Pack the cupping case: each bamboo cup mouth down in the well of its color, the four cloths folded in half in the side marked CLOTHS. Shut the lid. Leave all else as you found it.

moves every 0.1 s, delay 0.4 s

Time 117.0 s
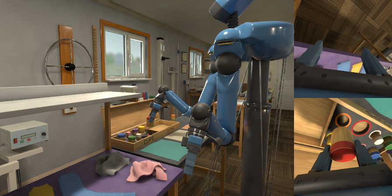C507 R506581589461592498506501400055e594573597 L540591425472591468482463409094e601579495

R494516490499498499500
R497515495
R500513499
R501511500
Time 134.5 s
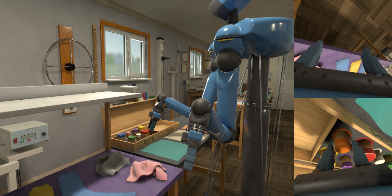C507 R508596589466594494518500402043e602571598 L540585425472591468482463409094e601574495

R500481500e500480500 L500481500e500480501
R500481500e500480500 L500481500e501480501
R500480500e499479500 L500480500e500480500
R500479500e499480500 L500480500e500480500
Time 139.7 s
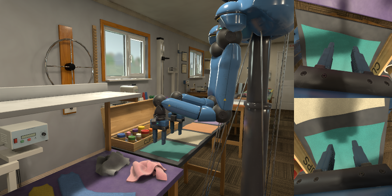C507 R549597559500600500582500442043e619549596 L520597518500600500418500557042e597549496

R500514500 L500514500
R500510500 L500510500
hold
hold
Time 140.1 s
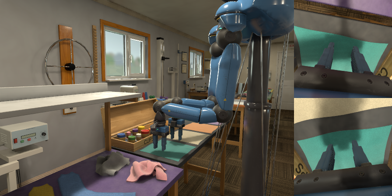C507 R549606559500600500582500443043e619549596 L520606518500600500418500557042e597549496

hold
L501500500
hold
hold
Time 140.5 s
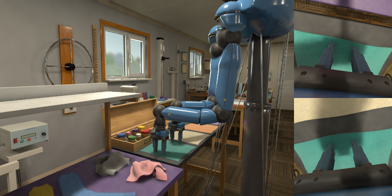C507 R549610559500600500582500443043e619549596 L520610518500600500418500557042e597549496

hold
R501501501 L501500501
L502501501
R501502502 L502502501
R501503502 L501503502
R501504501 L501504501
R501505500 L501504500
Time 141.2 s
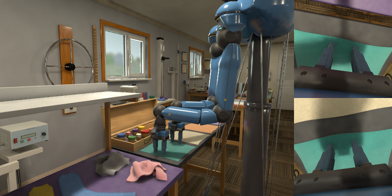C507 R549610559500600500582500443043e620549597 L521610518500600500418500557042e597549496

R501504500 L500503500
R500502500 L500502500
L500503500
hold
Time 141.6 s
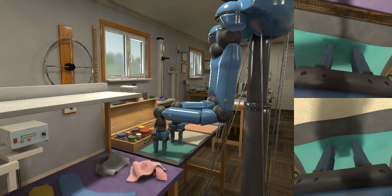C507 R550612560500600500582500443043e620549597 L521612519500600500418500557042e598549496

hold
R500502500500500500497 L500502500500500500497
R500501500
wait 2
L500502500500500500497
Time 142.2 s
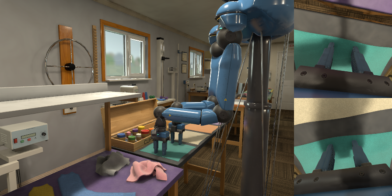C507 R550612560500600500582500443043e620549597 L521612519500600500418500557042e598549496

R500501500500500500497
L500502500500500499497
R500501500500500500497
L500502500501500500497
R500501501500500500497
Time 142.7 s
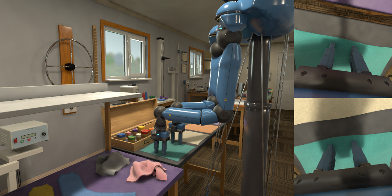C507 R550612560500600500582500443041e620549597 L521612519500600499418500557038e598549496

L501502500500500500497
R500501500500500500497
L500502500500500500497
R500501500500500500497
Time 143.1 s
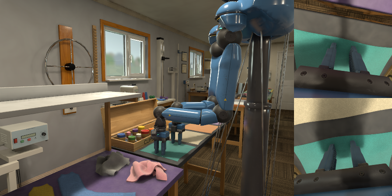C507 R550612560500600500582500443033e620549597 L521612519500600500418500557033e598549496

L500502500500500499497
R500501500500500500497
L500502500500500500497
R500501500500500500497
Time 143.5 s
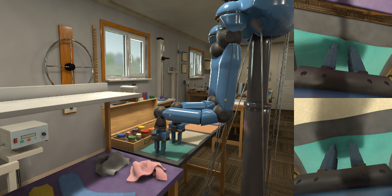C507 R550612560500600500582500443028e620549597 L521612519500600500418500557028e598549496

L501502500500500500497
R500501501500500500497
L501502500500500499497
R500501500500500500497
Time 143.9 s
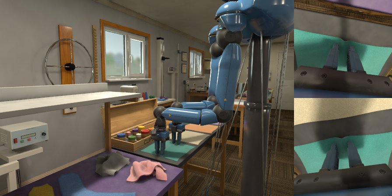C507 R550612560500600500582500443023e620549597 L521612519500600500418500557023e597549496

L500502499500500500497
R500501500500500500497
L501502499500500500497
R500502500500500500494 L501502499500500499493
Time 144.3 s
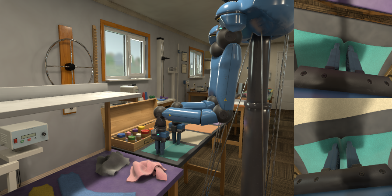C507 R550612560500600500582500443020e620549597 L521611519500600500418500557019e597549496

L500502500
R501502500500500499497 L500502500500500500496
hold
R501501500500500499497 L500502499500500500497
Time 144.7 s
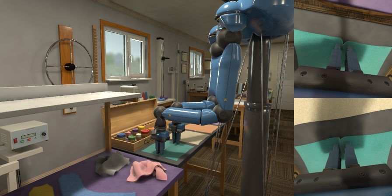C507 R550611560500600500582500443015e620549597 L521612519500600500418500557015e598549496

hold
hold
R501500500 L500500499
R501497501 L500497499
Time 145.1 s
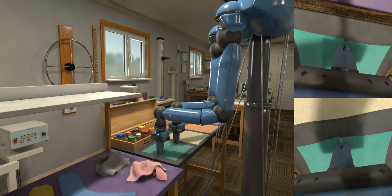C507 R549612560500600500582500443003e620549597 L521612519500600500418500557004e598549496

R501493501 L500494499
R500491501 L500491500
R501490500 L500489500
R501489500 L499489499
R501490501 L500489499
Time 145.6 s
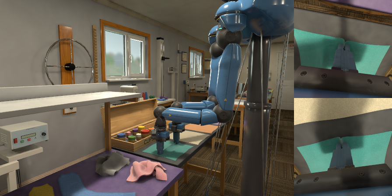C507 R549611560500600500582500443002e620549597 L521611519500600500418500557002e598549496

R500489501 L499489500
R500487501 L499487500
R500485500 L499485500
R500484500501500500500 L500483499
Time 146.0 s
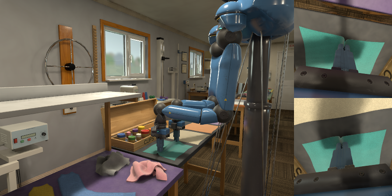C507 R550606560500600500582500443002e620549597 L521606519500600500418500557002e598549496

R500482501501500501500 L500482499500500501500
R500481501 L499481500
R500482501501500501500 L499481500500499501500
R500482501 L499481500501499501500
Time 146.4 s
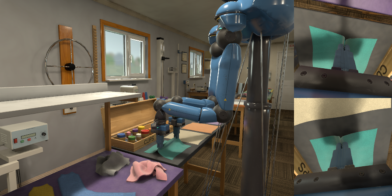C507 R550601560500600500582500443002e620549597 L521601519500600500418500557002e597549496

R499481501501500501500 L499481500501500501500
R499481502502500501500 L499480500501500502500
R500481503502499502500 L499481501501500503500
R500482505503499503500 L499482504502500504500
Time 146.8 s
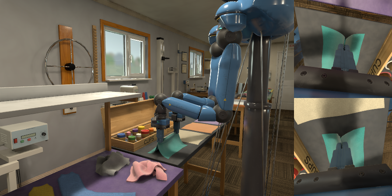C507 R549593560498600501582502443002e620549597 L521593519499600501418499557002e597549496

R500483507503500504500 L499482506503499504500
R500485507503500504500 L499484506503499504500
R499489507503500503500 L499488506502500504500
R499492505503500502500 L499492504501500503500
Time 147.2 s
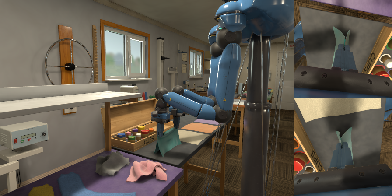C507 R549584561495600503582506444002e619549596 L521584519495600503418494557002e597549496

R500495503502500502500 L499494502501500502500
R500498501 L499497501
hold
hold
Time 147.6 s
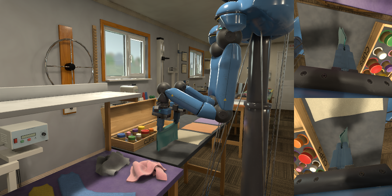C507 R549578564490599507582512444002e619549596 L520578522490599507418488556002e597549496

hold
hold
hold
hold
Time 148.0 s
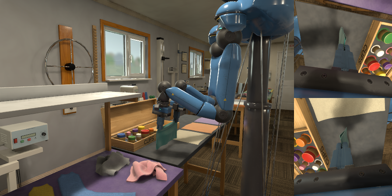C507 R549577564488599508582514444002e620549596 L520577523489599508418486556002e597549496

hold
hold
hold
hold
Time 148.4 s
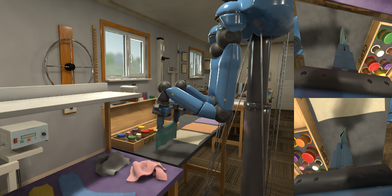C507 R549577564488599508582514444002e620549596 L520577523489599508418486556002e597549496

hold
hold
hold
hold
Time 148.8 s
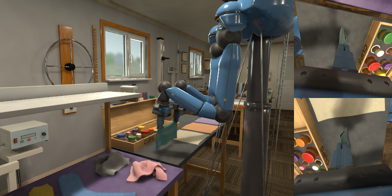C507 R549577564488599508582514444002e620549596 L520577523489599508418486556002e597549496

hold
R501500502 L500499501
R502499504501500501500 L501499503500500501500
R502498507 L502498506501500502500
R503497510501500501500 L502497509501500502500
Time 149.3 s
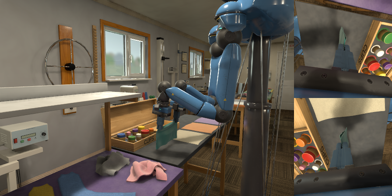C507 R549577564488599508582514444002e620549596 L520577523489599508418486556002e597549496

R505496514502500502500 L503496513501500503500
R505496517502500503500 L504496516502499503500
R506495521503500503500 L505495520502499503500
R507495524503500503500 L506494523503500504500
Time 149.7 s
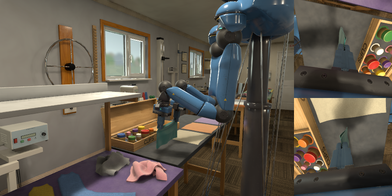C507 R549576566487599508582515444002e621549597 L521576525488599509419485556002e598549496

R507495525503500504500 L506494524503500505500
R507494526503500504500 L506494525503500504500
R507494527503500504500 L506494526502500504500
R506495527503500503500 L506494526502500504500
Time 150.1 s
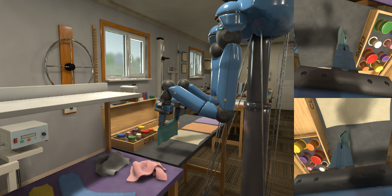C507 R551574574483598511581520445002e626549600 L523574533483598511419480555002e599549496

R506495527503500503500 L505495526502500504500
R506495527503500503500 L505495526503500503500
R506495527503500503500 L505495526502500503500
R506496527503500503500 L505495527502500503500
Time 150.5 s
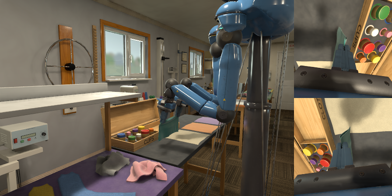C507 R554572585477596514580527446002e634549603 L526572544478596515420473554002e600549496

R507496527503501502500 L506496527502500503500
R507496527502501502500 L507496526502500503500
R507496527502500502500 L507496526
R507496527502500502500 L506496526501499502500
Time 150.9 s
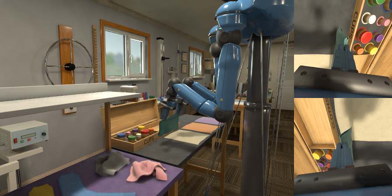C507 R557570598473594518578533447002e644548604 L529570557473595518422467553002e598549498

R507496526502500502500 L506496527502499503500
R507496526503500503500 L506496527
R507496527 L506497526501500502500
R506496527502501502500 L505497527501500502500
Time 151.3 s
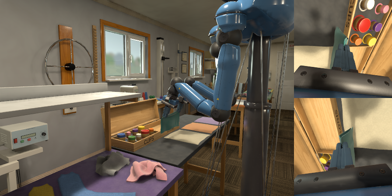C507 R560568609470593520577536448002e649546602 L531568567470593520423464553002e596549501

R504497528 L504497527501500502500
R503497528502500501500 L502497527501500502500
R500497528 L500498527
R498498527501500501500 L497498527501500501500
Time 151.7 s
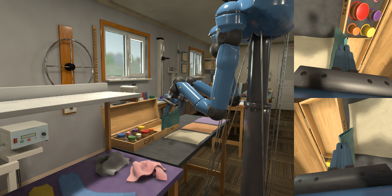C507 R563566622467592522576540449002e654545594 L534567580467592522424460551002e593548507

R494499526 L493499526
R490500526 L489500525
R487500524501501500500 L486500524
R485501523 L484500523
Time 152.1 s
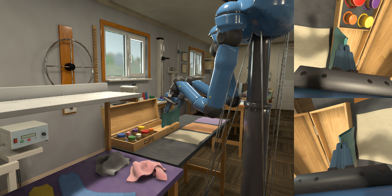C507 R563566632466591523576541449002e651545590 L535566591466591523425459551002e591547513

R484501522 L483501521
R483500520 L482501520
R481500518 L480501518
R479501517 L478501516
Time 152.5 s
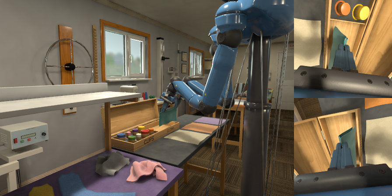C507 R558566643465591523575542449002e641548591 L530566601466591524425458551002e586544522

R478502516 L477502515
R478503515 L477504515
R478505515 L477505514
R479506514 L478505513
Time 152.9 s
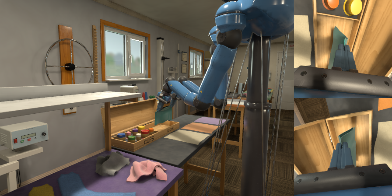C507 R550566652465591524575542449002e631549597 L522567610466591524425458551002e581540530

R481506513 L480506512
R484506511 L482507510
R487507509 L485507508
R489507507 L488507507
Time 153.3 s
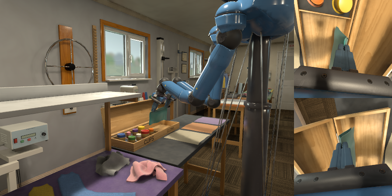C507 R539569659465591524575542449002e620549604 L511569617466591524425458551002e574534538

R492508505 L490508506
R493509505 L492509504
R494510505 L493510504
R494511504 L493511504
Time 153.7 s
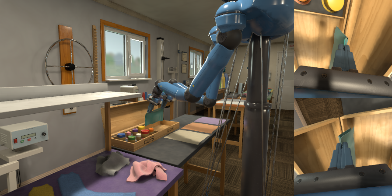C507 R533572663465591524575542449002e615548608 L505572622466591524425458551002e569530542

R495511503 L493511503
R496509503 L494509502
R497506502 L496506501
R499504501 L498504500
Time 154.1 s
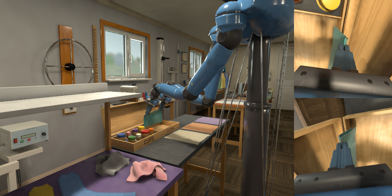C507 R530576665465591524575542449002e613548609 L502576624465591524425458551002e568528544

R500502500 L499503499
L499501499
hold
hold
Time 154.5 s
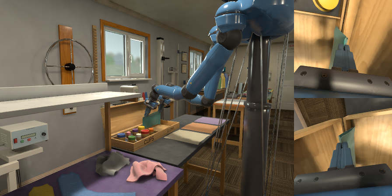C507 R528579667465591524575542449002e612548609 L500580625465591524425458551002e566526545

hold
hold
hold
R501501499 L500501498
